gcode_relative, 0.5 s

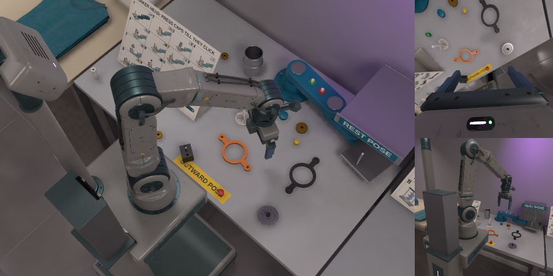R 354 -174 306, -1 0 -100, -47 -88 1, 110. Base. Camera -203 -522 1555, 32 33 -89, 68 -73 -3

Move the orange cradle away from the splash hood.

G91 G1 X10.4 Y43.0 Z-84.7 A-0.2 B-0.2 C-20.2 S110.0
